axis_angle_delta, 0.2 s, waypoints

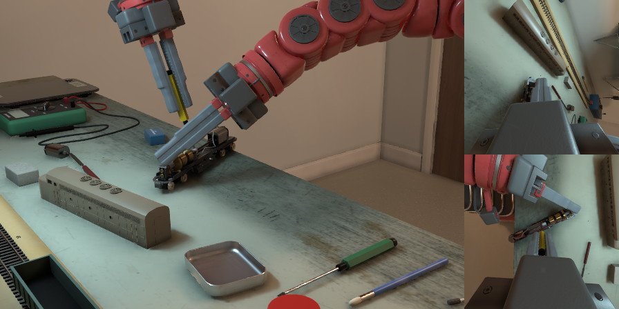R 593 -254 947, -15 28 -95, 99 -3 -17, 10. L 655 -185 899, 79 -23 -57, 43 -45 78, 0. Camera 991 447 1140, -54 -78 -32, -82 58 -3

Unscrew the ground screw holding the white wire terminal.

right position: 0.1 -0.1 0.2; rotation: 0.99 -0.07 -0.14 0.1; gripper: 0.1
left position: 0.0 0.0 -0.2; rotation: 0.38 0.92 -0.02 0.3
